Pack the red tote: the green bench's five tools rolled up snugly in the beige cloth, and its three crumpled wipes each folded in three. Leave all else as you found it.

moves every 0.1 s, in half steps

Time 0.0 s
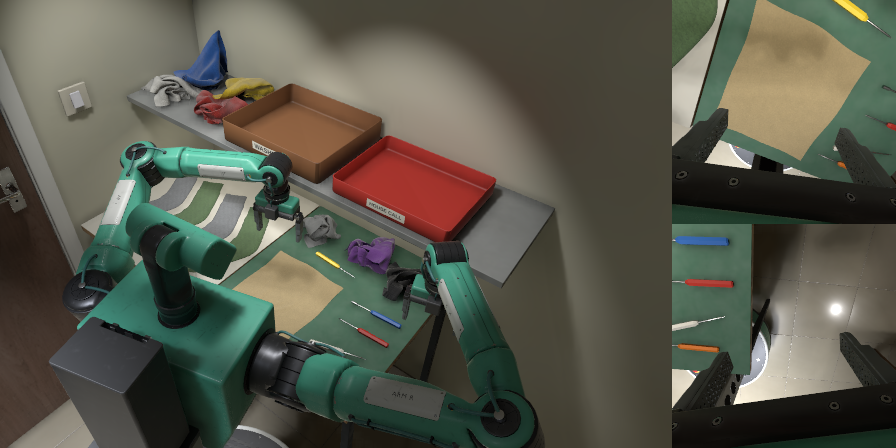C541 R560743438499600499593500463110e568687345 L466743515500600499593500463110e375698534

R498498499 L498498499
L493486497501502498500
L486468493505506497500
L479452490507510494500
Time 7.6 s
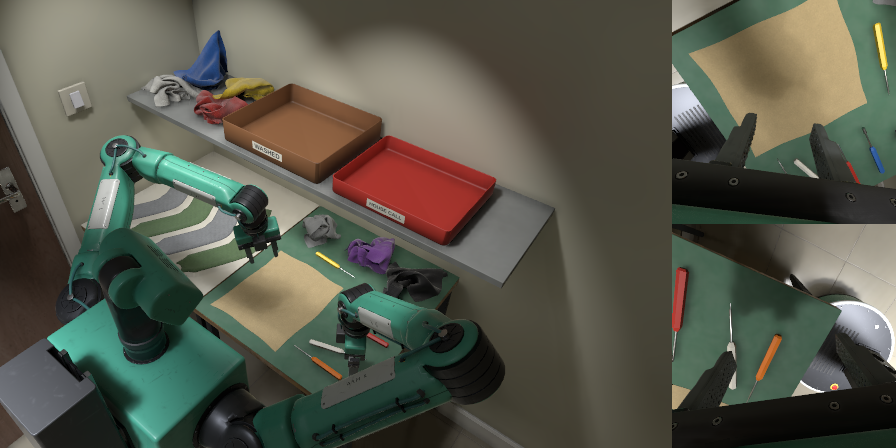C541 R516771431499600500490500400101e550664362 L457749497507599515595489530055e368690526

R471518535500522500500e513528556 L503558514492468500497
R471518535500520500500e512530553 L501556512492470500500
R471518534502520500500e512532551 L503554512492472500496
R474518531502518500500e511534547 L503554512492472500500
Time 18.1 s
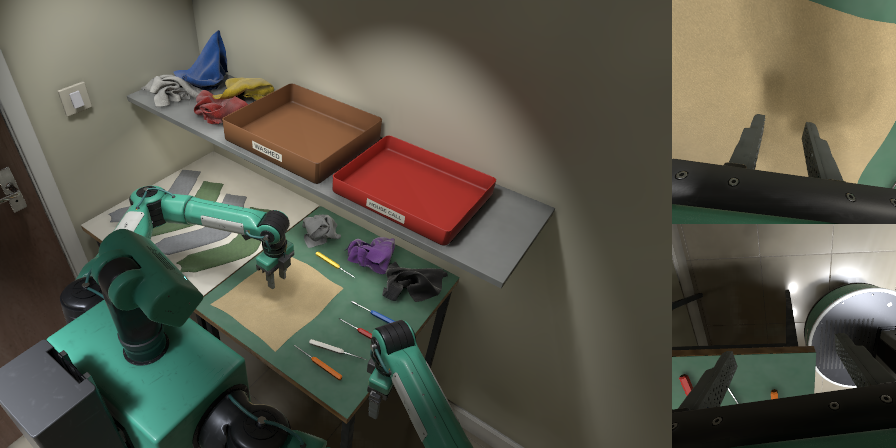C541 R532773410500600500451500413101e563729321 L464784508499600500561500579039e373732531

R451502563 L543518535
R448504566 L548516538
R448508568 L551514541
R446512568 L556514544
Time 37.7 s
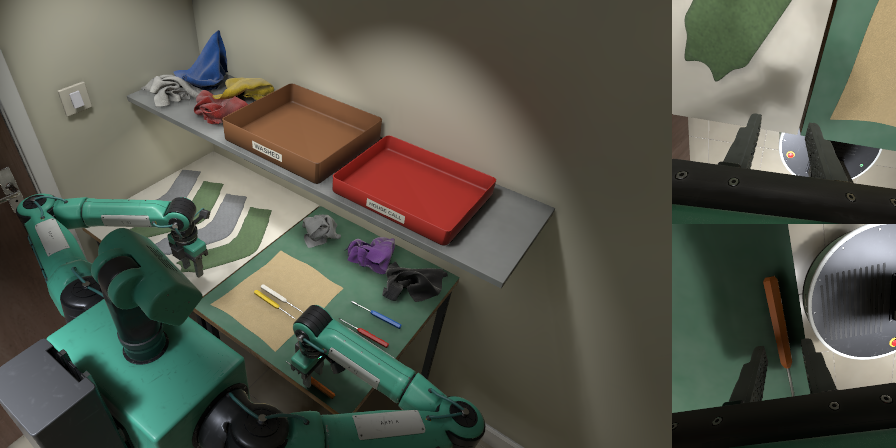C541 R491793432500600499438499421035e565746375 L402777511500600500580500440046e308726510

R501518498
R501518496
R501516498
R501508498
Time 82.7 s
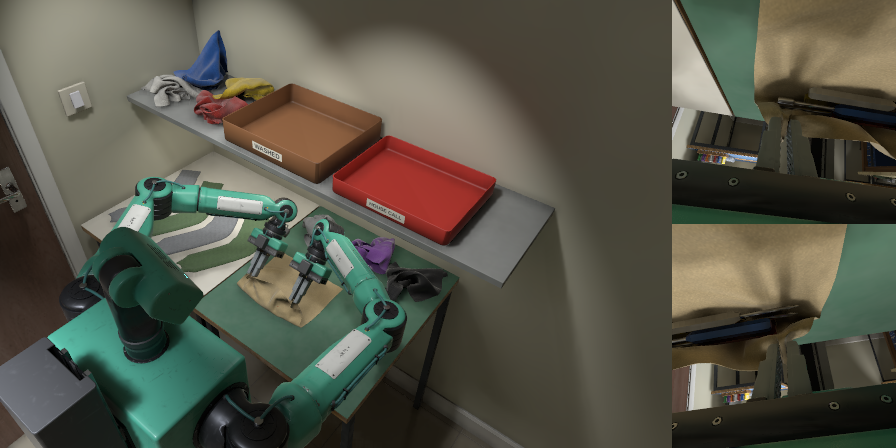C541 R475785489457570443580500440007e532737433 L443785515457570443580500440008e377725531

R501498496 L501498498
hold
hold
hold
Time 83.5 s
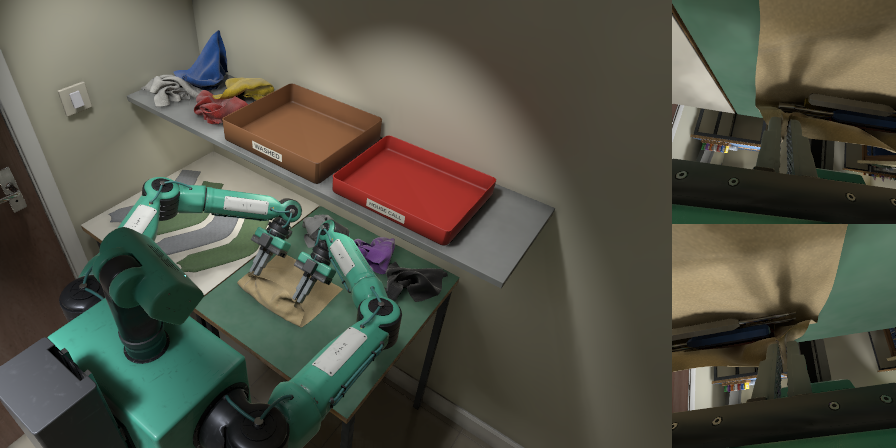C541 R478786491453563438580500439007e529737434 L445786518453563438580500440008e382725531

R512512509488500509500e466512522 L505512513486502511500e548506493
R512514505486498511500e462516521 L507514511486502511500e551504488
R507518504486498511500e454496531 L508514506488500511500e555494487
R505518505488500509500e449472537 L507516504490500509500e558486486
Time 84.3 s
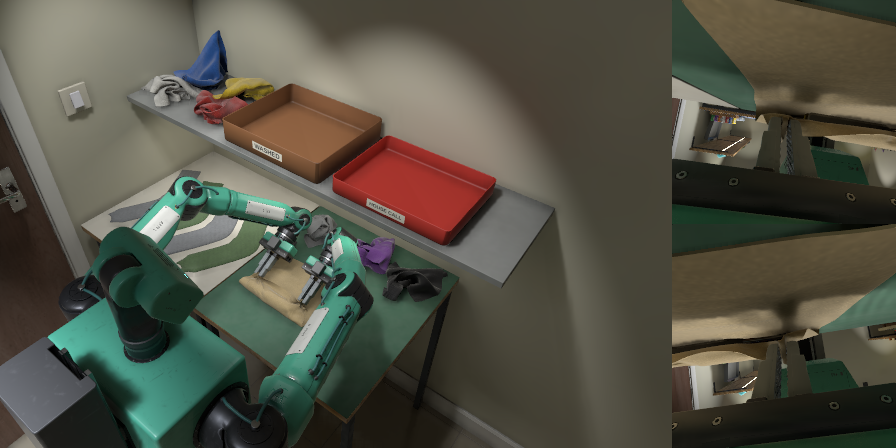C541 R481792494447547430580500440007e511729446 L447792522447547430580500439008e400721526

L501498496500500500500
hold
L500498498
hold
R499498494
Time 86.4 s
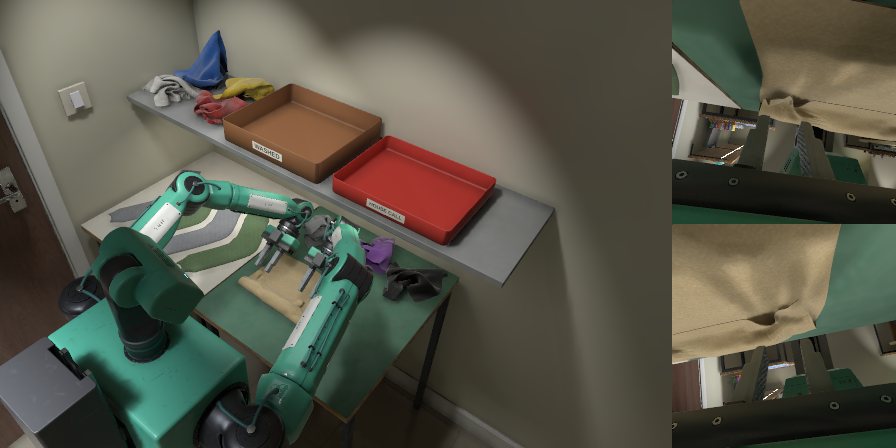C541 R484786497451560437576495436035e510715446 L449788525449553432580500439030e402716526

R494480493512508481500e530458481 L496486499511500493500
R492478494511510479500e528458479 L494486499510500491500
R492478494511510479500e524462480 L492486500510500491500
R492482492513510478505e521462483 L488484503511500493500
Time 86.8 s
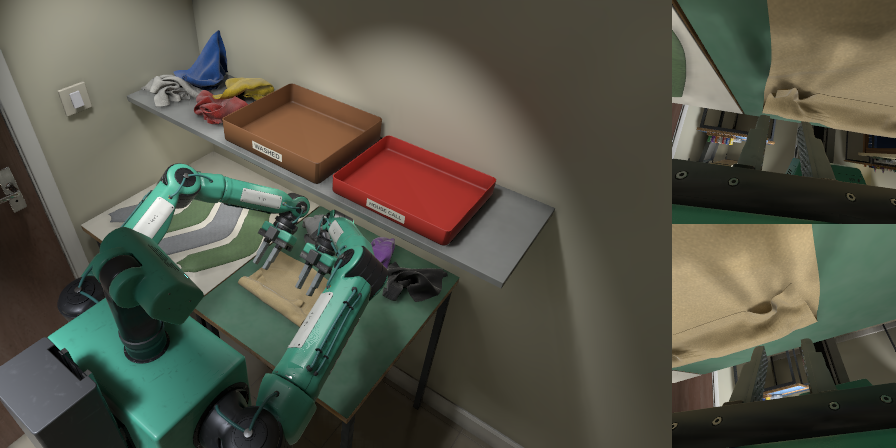C541 R482782496457572446570489430040e516704441 L448786526452561437579500439030e397711527

R492484492513510476500e518464481 L486484503510500491500
R492486492513510476500e516470482 L486484501512500491500e465488508
R492490494511514479500e520476479 L484486502512500491500
R491492496512520481505e520480481 L482486504512500491500
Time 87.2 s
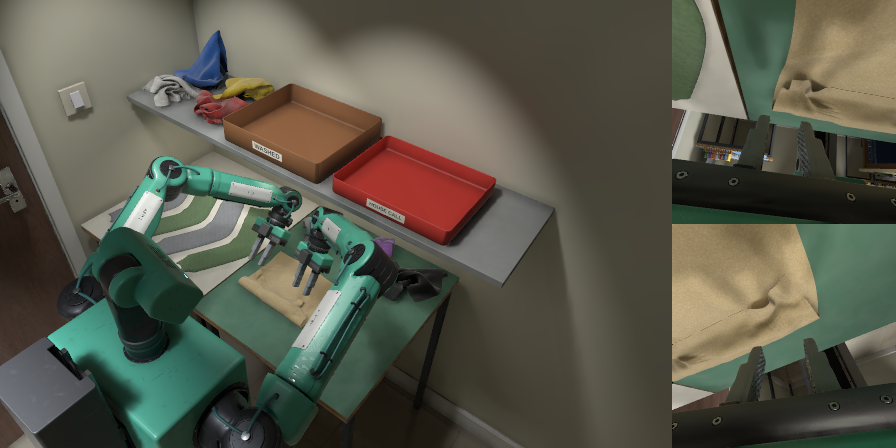C541 R480780495466584457561484422045e521695436 L444783527457570443579500439030e389706528

R492494494512522481500e522482478 L481486505512500491500
R490494492512524481503e520482479 L481488505514500490500
R490492494512524483500 L479490505514500490500
R488492495512524483500 L481490505512498491500e457494502
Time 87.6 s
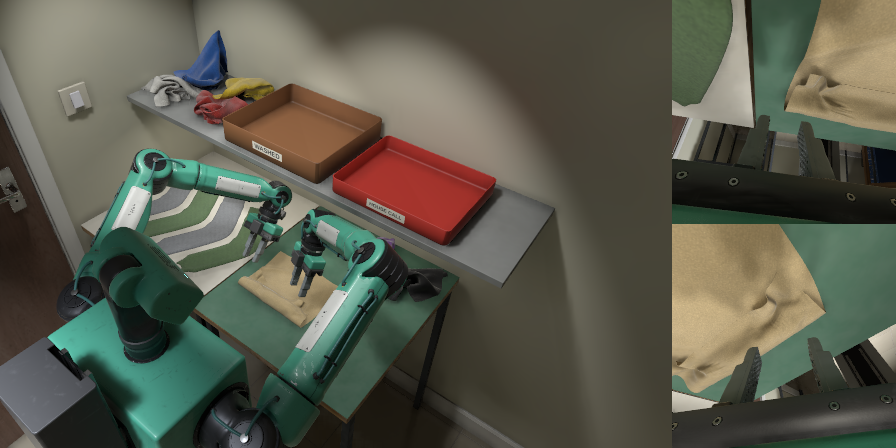C541 R478779494472592471544485411048e524689431 L440781528462578450579500439030e380701528

R488494495512526481500 L481492505512498491500e457498502
R490496494512526481505 L481492505514500489500
R490494492514524480500 L480492503514500489500
R490494492514524480503e479460490 L480494501514500490500e457502500
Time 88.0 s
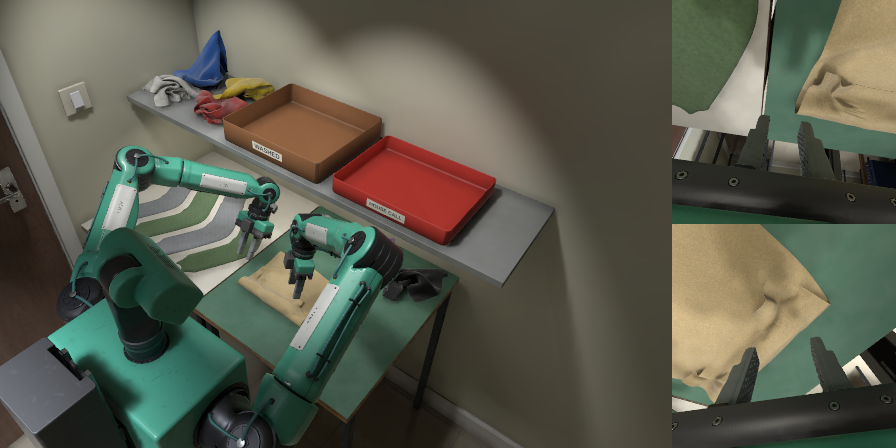C541 R476778493482597485524489403056e520678428 L435780530469585458580500440030e370699528

R488494495512524483500 L478494503514500490500e453508501
R488496495512524483503 L478496503512500491500e457508500
R488498495512524481500e463466499 L476494504512500491500
R488498495512526481500e469476501 L476494502514500489500
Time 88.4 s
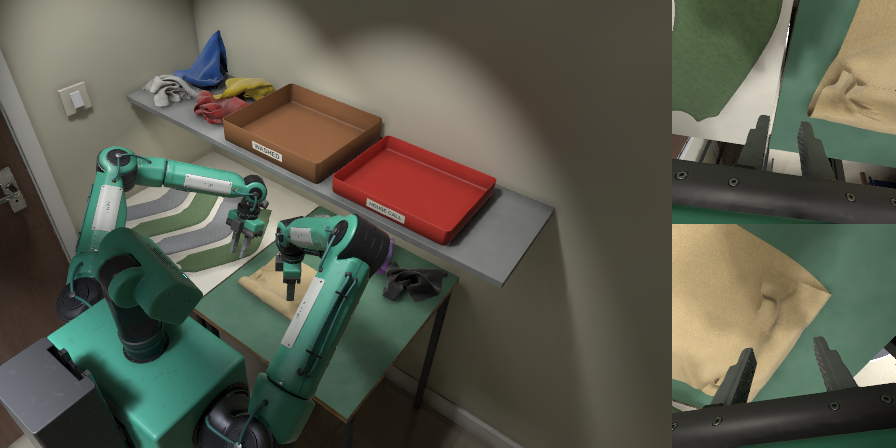C541 R473778492495600496504496400059e513669427 L430779531475591467580500440030e359699528

R488498495513526485500e467476500 L478494501514500489500
R487498497516524488503e467476500 L478494501512500491500
R483500498516524490500e473482500 L476494502512500491500
R481500498517526494500e480488501 L476496502512500491500
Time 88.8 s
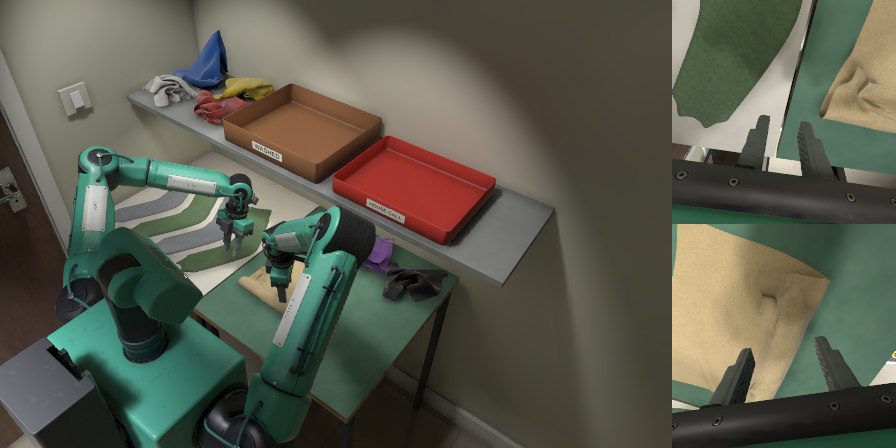C541 R470778492504600508485508401062e506663426 L425778532483596476580499440030e348698526

R481500498517526494500e478490503 L476496502512500491500
R482502500517524494503e474490504 L476496502513500493500
R480502501517522494500e471492507 L475496500513500493500
R480504501515522494500e469496509 L475496500510500491500e456518490
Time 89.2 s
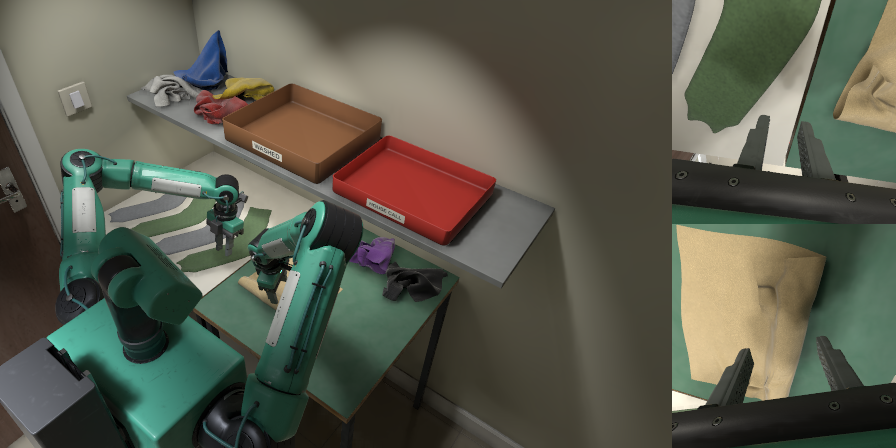C541 R466779493511598519468521408065e500660427 L419778532489598485580500439030e339699523

R482504500515522494500e469498509 L476496502510500491500e456522490
R482504500513520495503e470500511 L476498502511500493500
R482504500514520497500e474502512 L479496499511500493500
R482504500514520497500e477506514 L479496499509500494500
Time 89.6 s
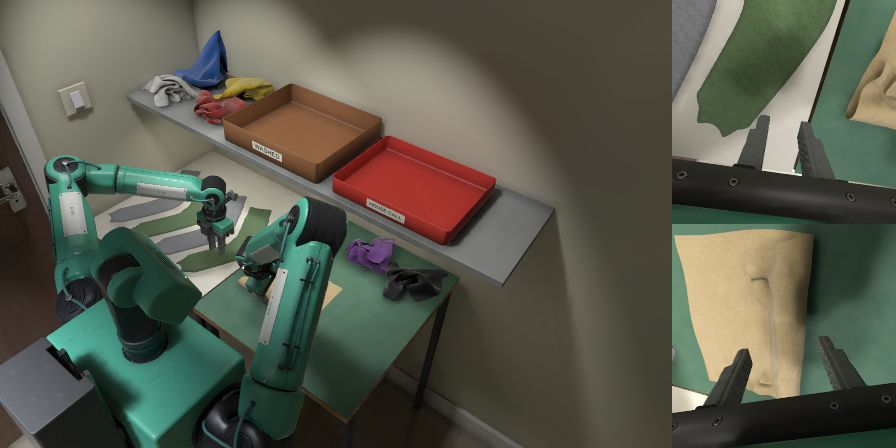C541 R462780493518595527455532416068e493659428 L414778533495600493580500439030e329702520

R482504502513518495500e481510515 L479496499509500494500
R482504502511516495500e485514516 L482498500509500494500
R484504500512516497500e485514514 L482498500507500494500
R485504499512514497503e482510512 L483498498507500494500
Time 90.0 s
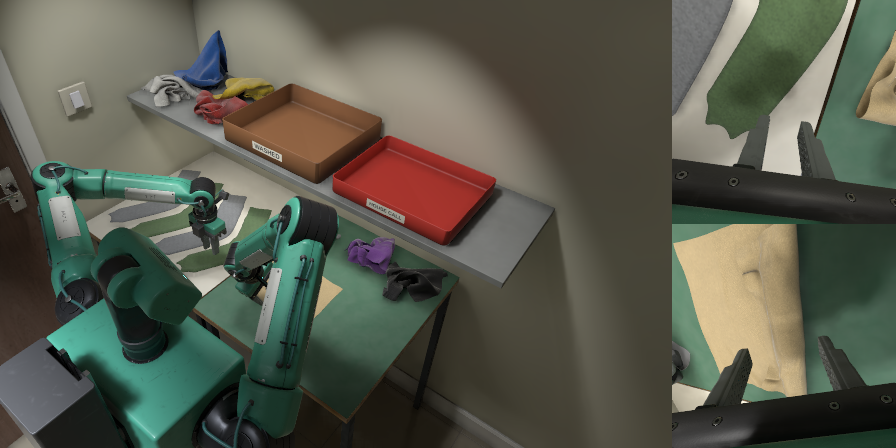C541 R458781494524591532447540426068e489661431 L410778533499600499580500440030e322705517

hold
R500498498502502500500
hold
hold
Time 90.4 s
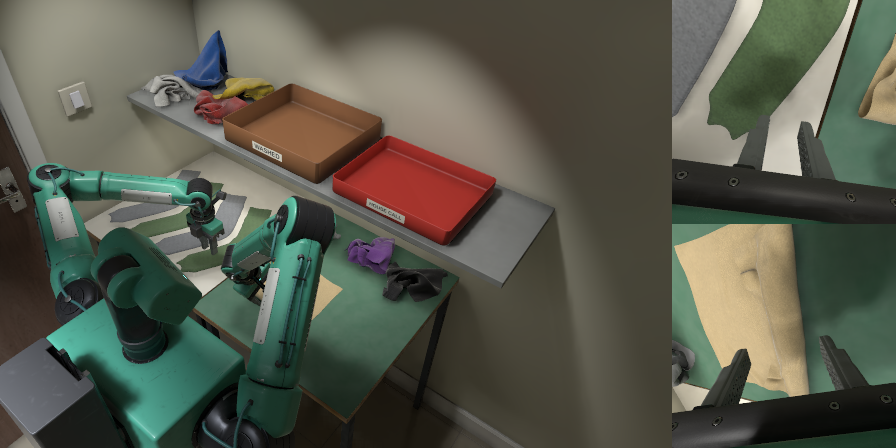C541 R457781494525591533445542428071e488661432 L409778533500600500580500440030e319705516

hold
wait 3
R500498498
R500498500
hold
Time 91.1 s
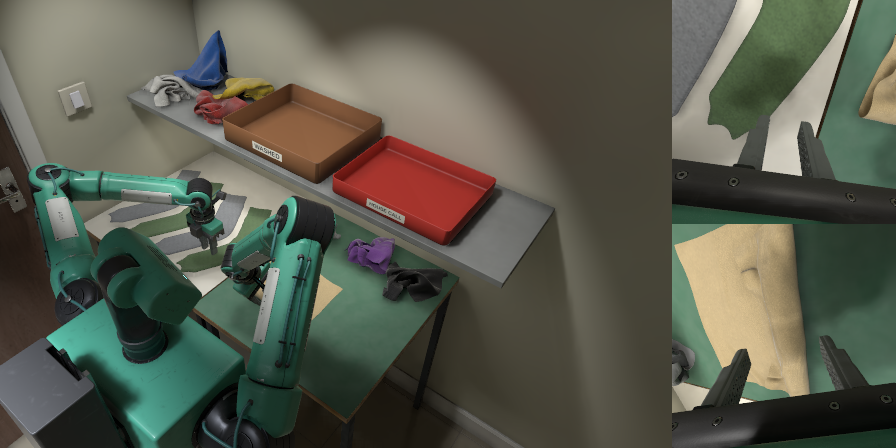C541 R457781495525591533445542428071e488661432 L409778533500600500580500440030e319705516

hold
hold
Re520516508
Re555538514
R501498498500500500500e578556517
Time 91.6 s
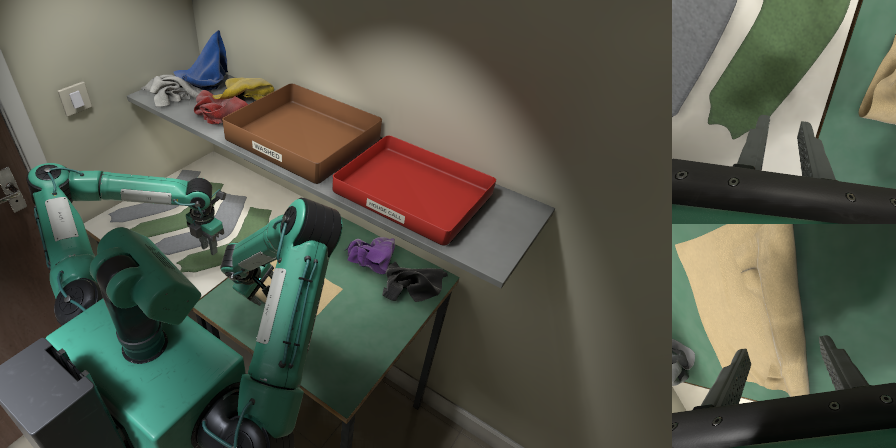C541 R457781495526591533445542427071e493665433 L409778533500600500580500440030e319705516

Re582570518
Re577574515
R501498498e571580512
Re564584512
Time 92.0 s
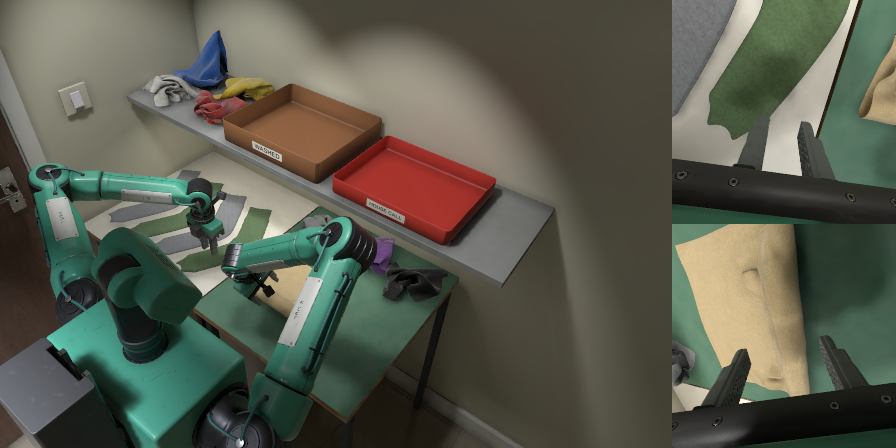C541 R457781495525591533445542427071e510680436 L409778533500600500580500440030e319705516

R501500496e558586509
R501500498e549594509
R501500498e545598506
R501500498500502500500e538598503
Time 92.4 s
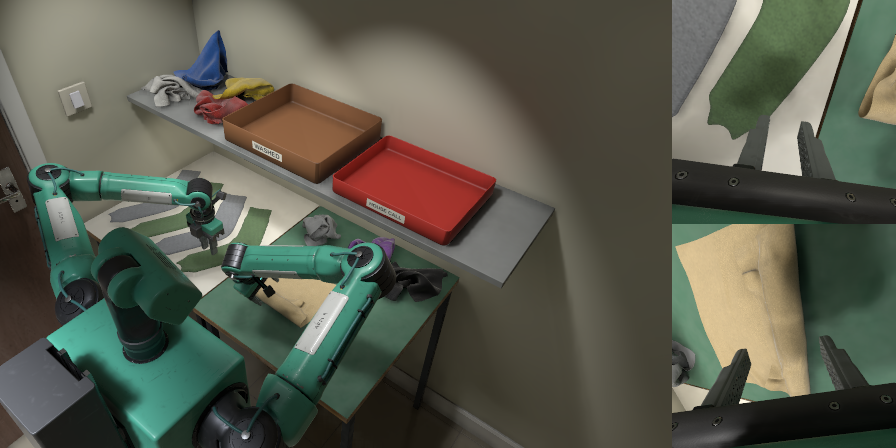C541 R457781495525591533446542427071e522700437 L409778533500600500580500440030e319705516

R501500496e526602504
Re519602502
R501500498e514600499
Re507598496
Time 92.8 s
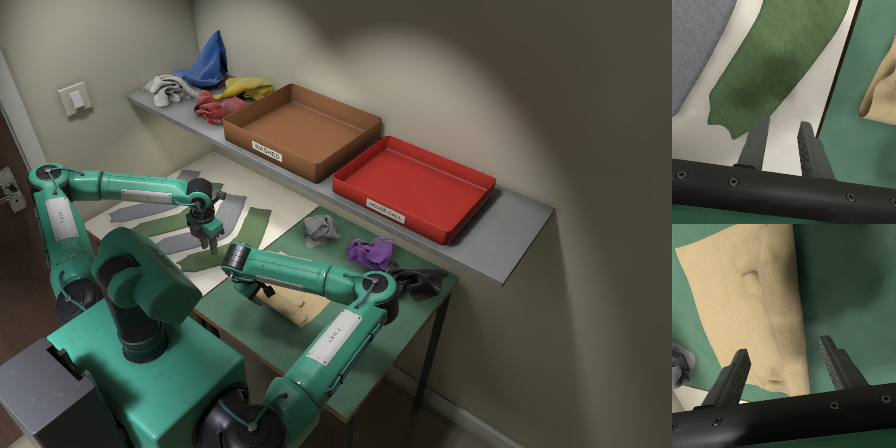C541 R457781495525591533445542428071e527721437 L409778533500600500580500440030e319705516

Re497598497
R501498498e495580495
R501498498500500498500e497542497
hold
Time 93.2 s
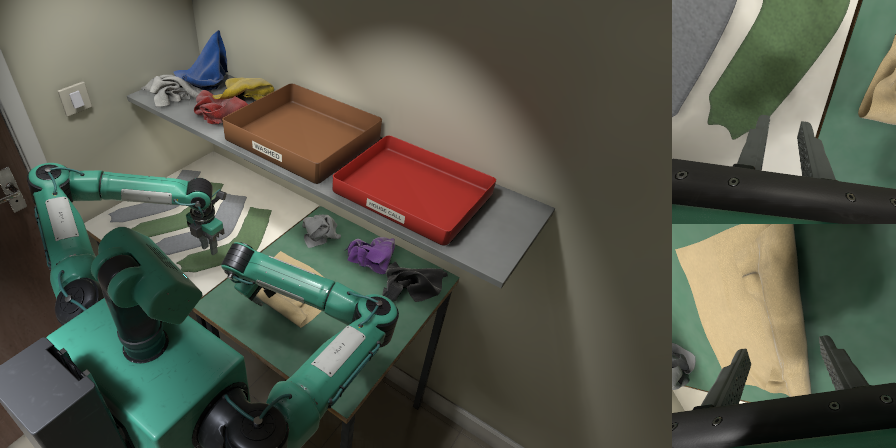C541 R457781495525591533445542428071e527737436 L409778533500600500580500440030e319705516

hold
R505508505499500502497
R511518510495500505500
R513524513491500506500
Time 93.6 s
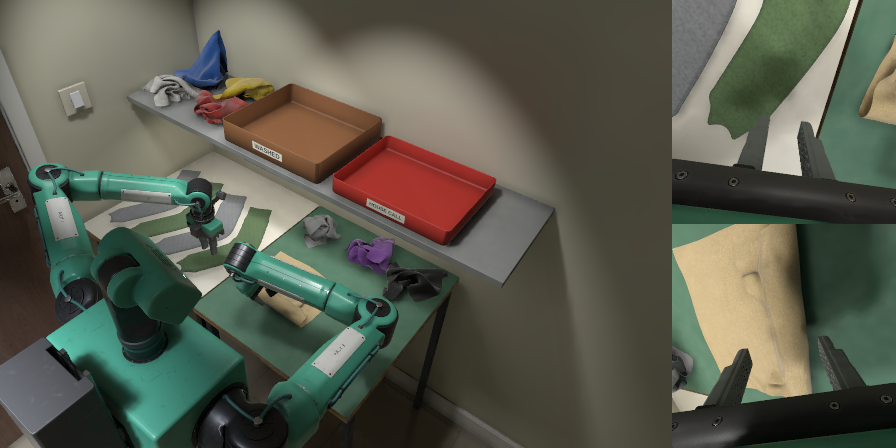C541 R458783496524592531444539427068e527739435 L409778533500600500580500440030e319705516

R510528514491500506500
R509530512495500505500
R509530510
R506528507
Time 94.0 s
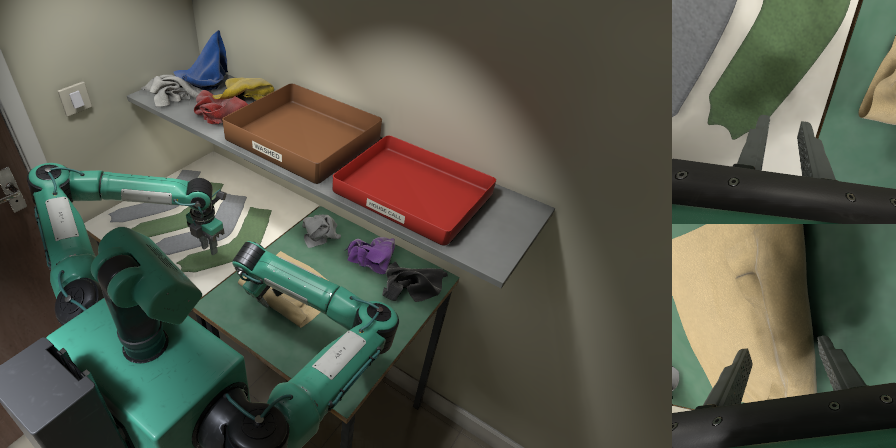C541 R460790499521594527443534425068e528742434 L409778533500600500580500440030e319705516

R503524503500500500500
R502514501
hold
hold
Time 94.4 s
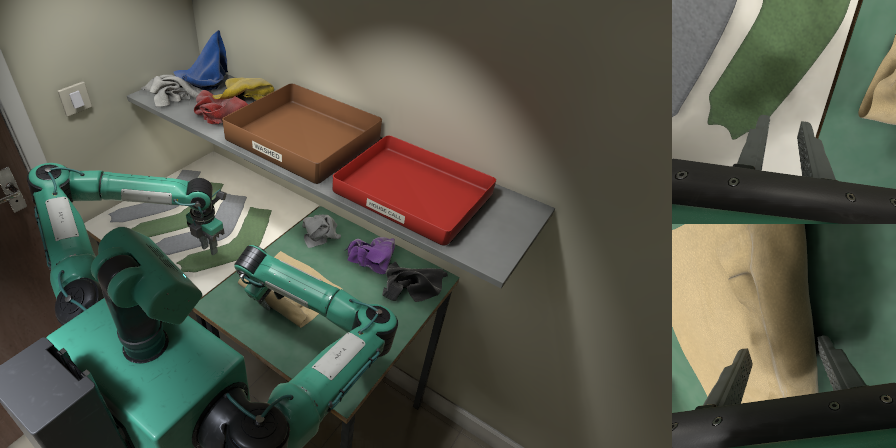C541 R461794500521594527443534425068e527744434 L409778533500600500580500440030e319705516

hold
R499498496498500500496
R499500494499500502500
R497500495497500503496
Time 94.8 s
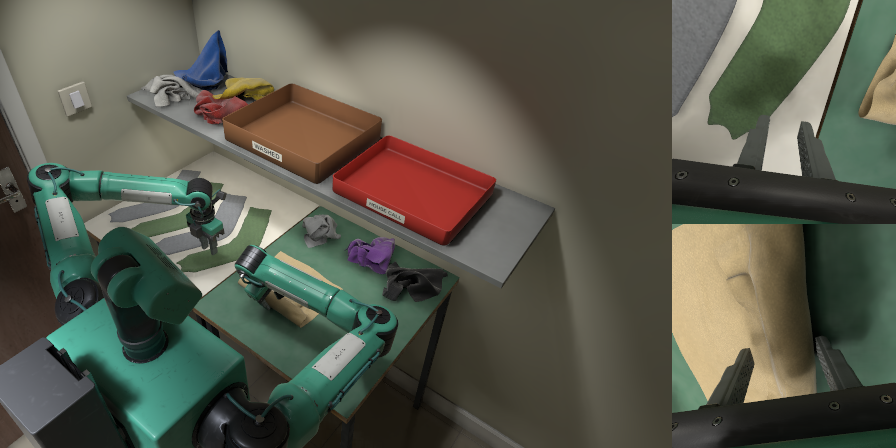C541 R461794500520595526443533425060e527744434 L409778533500600500580500440030e319705516

R497500495497500503500
R496500493497500503496
R498500492497500503500
R499500494495500503496
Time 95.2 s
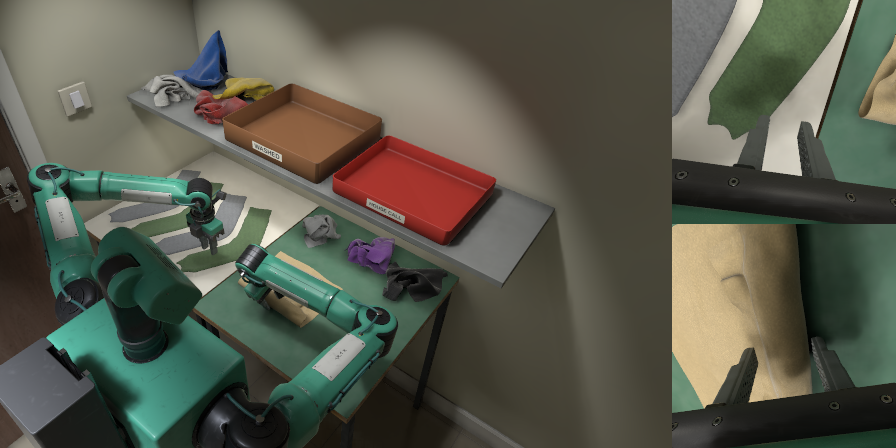C541 R460794499518596523442529424052e527744434 L409778533500600500580500440030e319705516

R497502495495500505500
R497500495497500503496
R499498494499500502500
R499498496500500502496
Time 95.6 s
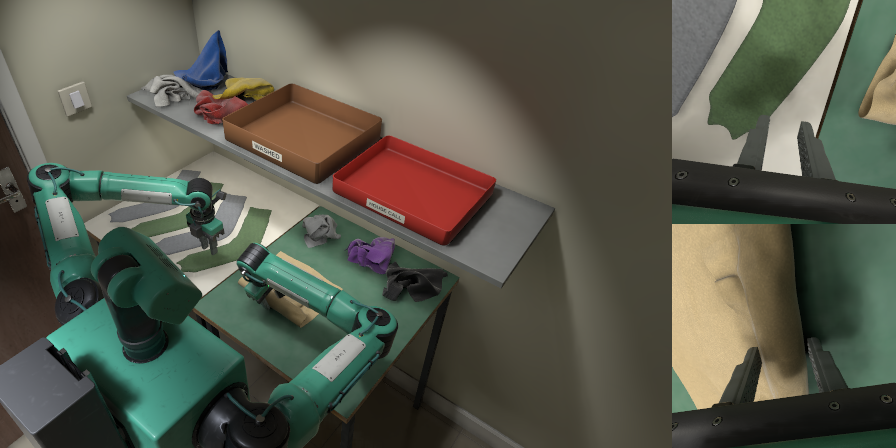C541 R459795498516597520442526423044e527745434 L409778533500600500580500440030e319705516

R500500498500500500500
R501498498
R501498498500500500496
hold
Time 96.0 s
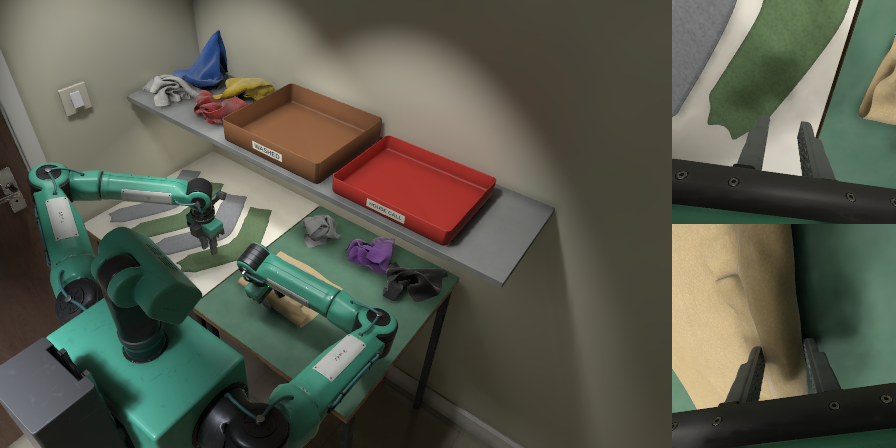C541 R459795498516597520442526423040e527745434 L409778533500600500580500440030e319705516

R500498498500500500496
hold
R500500498500500500496 L500498498
hold
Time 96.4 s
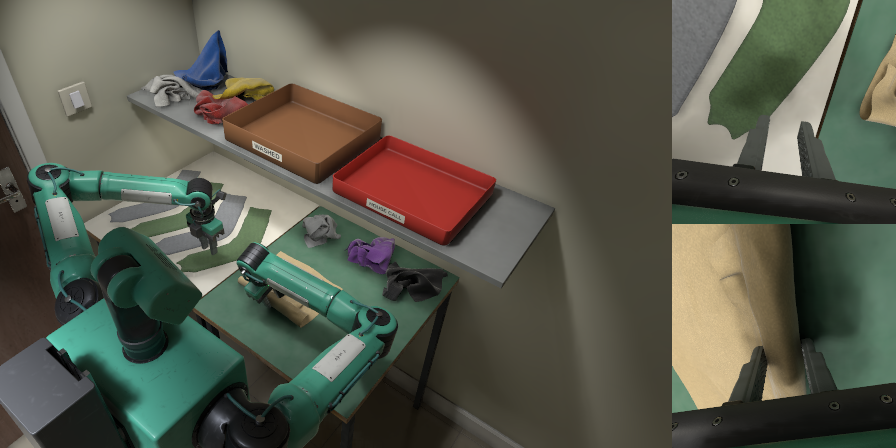C541 R459794498516597520442526423036e527745434 L409778533500600500580500440030e319705516

hold
R500502498500500500496
hold
R501498498500500500496
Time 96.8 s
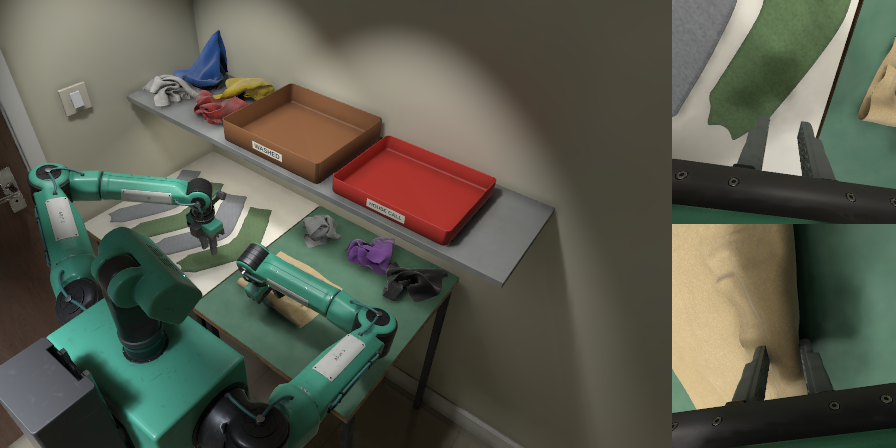C541 R459795498516597520442526423030e527745434 L409778533500600500580500440030e319705516

hold
R501498496500500500496
hold
R500500498500500500496
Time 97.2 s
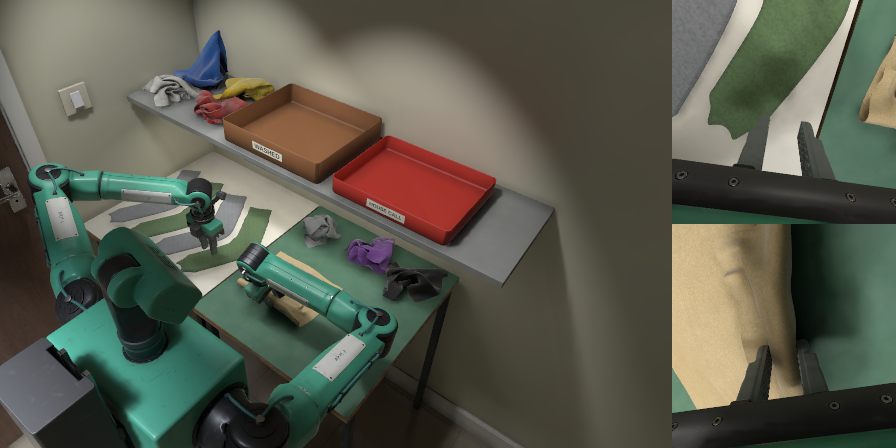C541 R459794498516597520442526423025e527745434 L409778533500600500580500440030e319705516

hold
R500502498500500500496
hold
R500500498500500502496
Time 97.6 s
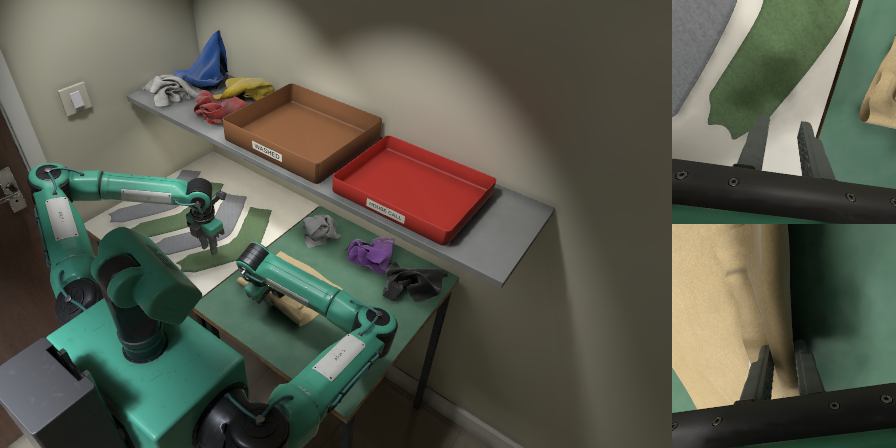C541 R459794498516597520442526423021e527745434 L409778533500600500580500440030e319705516

hold
R499502494500500500500 B501500500
R496502491 B504500500
R493502487 B507500500
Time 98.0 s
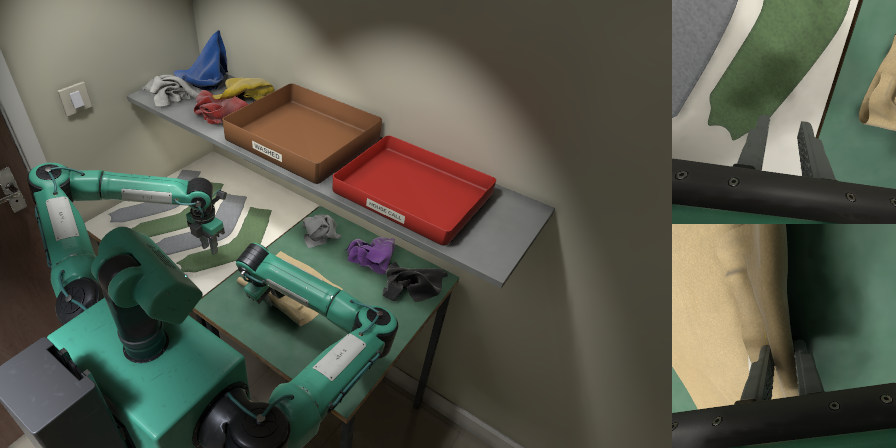C541 R459794498516597520442526423021e528745434 L410778534500600500580500440030e320705516

R490502484 B509500500
R487502480 B511500500
R484502477 B512500500
R484502475 B514500500
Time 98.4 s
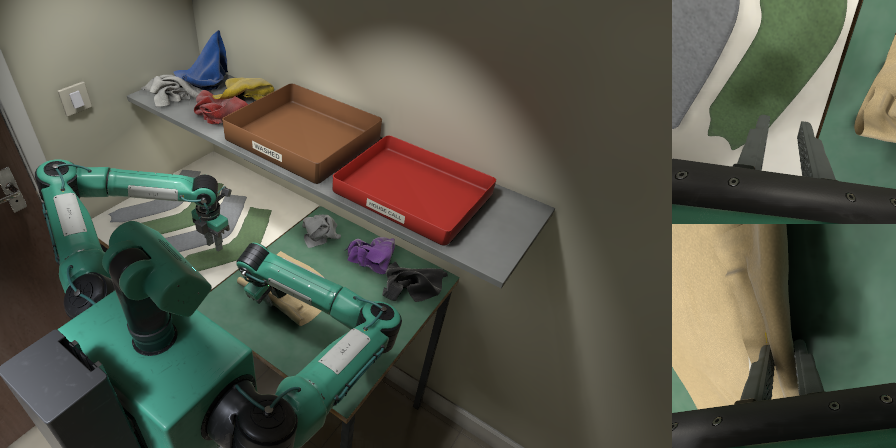C541 R459794498516597520442526423021e530746438 L413778538500600500580500440030e323705520

R481500474 B515500500
R482502475 B515500500
R484502475 B514500500
R484502475 B514500500
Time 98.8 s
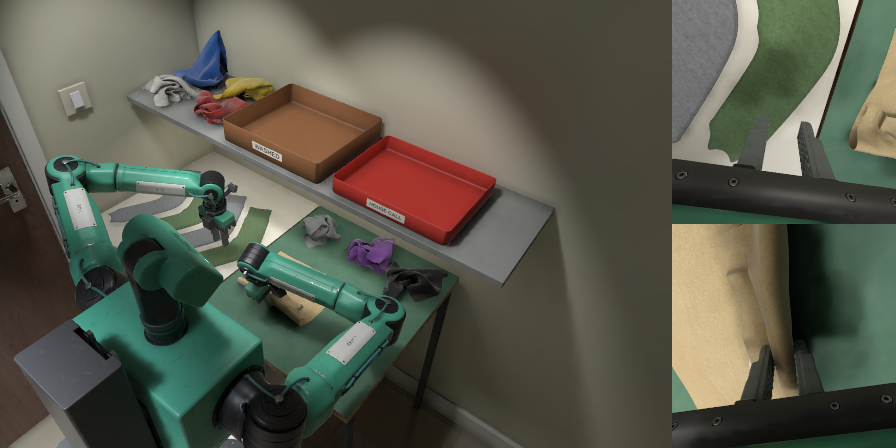C541 R459794498516597520442525423021e533747444 L417778543500600500580500440030e326705525

R484502477 B513500500
R487502480 B511500500
R490502484 B508500500
R493502487 B506500500
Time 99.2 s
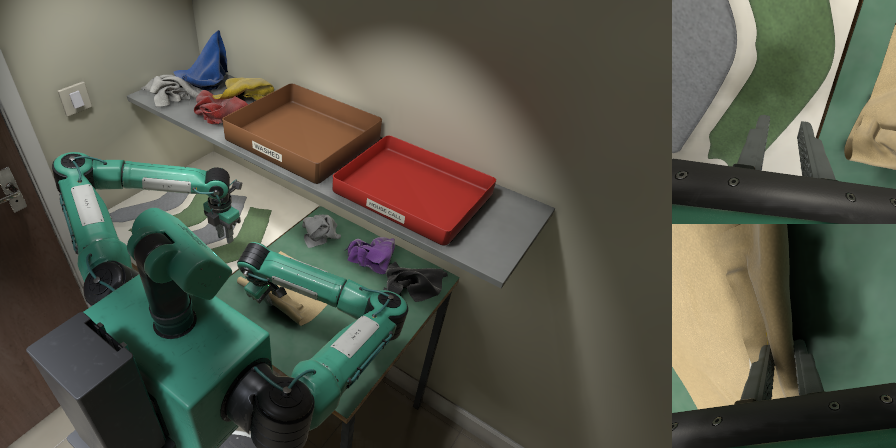C541 R459794498516597520442525423021e535747448 L420778547500600500580500440030e329705529

R496502491 B504500500
hold
hold
hold
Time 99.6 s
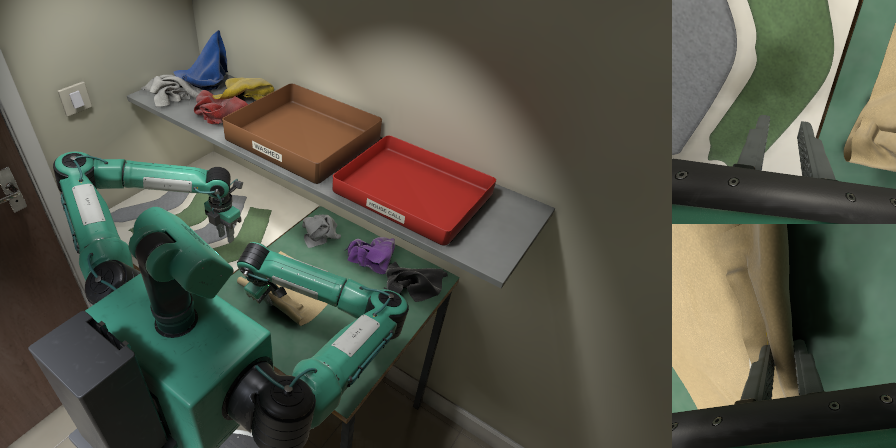C541 R459794498516597520442526423021e536747449 L420778547500600500580500440030e330705530

R500498498
hold
R501498498493500506496
R501498498488500511500
